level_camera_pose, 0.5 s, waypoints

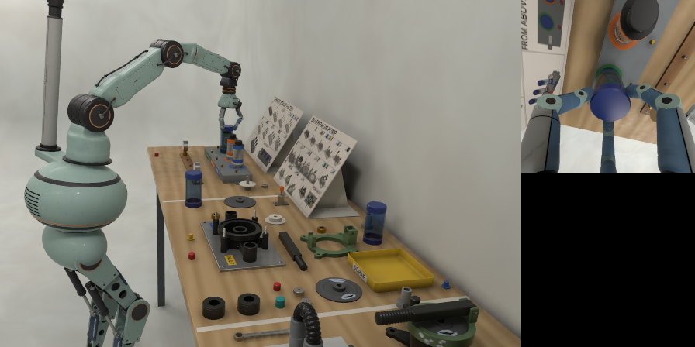R -123 488 2215, -1 100 -1, -100 -1 -6, 52, tips 0 -32 146, 32 18 146, -29 17 146. Base. Camera 641, 2 30 95, 100 -5 0
R469622804499600499400499494052t500500500i500500500m500500500 B500500500

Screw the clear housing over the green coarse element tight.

R469622804500600499454501589036t500522491i471484487m525485488
